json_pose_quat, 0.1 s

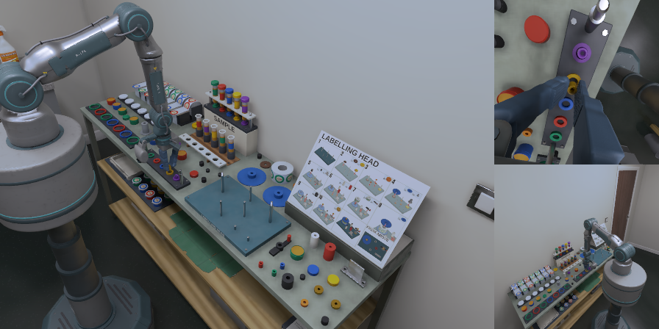R 462 -77 910, 0 0 -100, -100 6 0, 15. Base. Camera -215 -1227 1902, 57 56 -60, 71 -70 2
{"arm": {"position": [0.462, -0.077, 0.910], "rotation": [0.000, 0.687, -0.726, -0.001], "gripper": 0.015}, "base": [0.000, 0.000, 0.000]}

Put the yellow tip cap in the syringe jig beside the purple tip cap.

{"arm": {"position": [0.462, -0.077, 0.899], "gripper": 0.012}}
